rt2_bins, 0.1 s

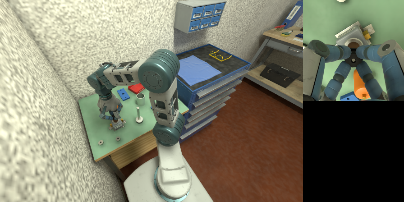R 472 130 953, 0 0 -100, 96 29 0, 19, tips 0 -19 157, 19 0 157, 0 19 157, -19 0 157. Base. Camera 10 127 1533, 59 -31 -74, -46 -89 0

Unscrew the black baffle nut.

0 128 128 128 128 128 168 248 128 128 128 128 128 128 128 128 128 128 128 128 128 128 128
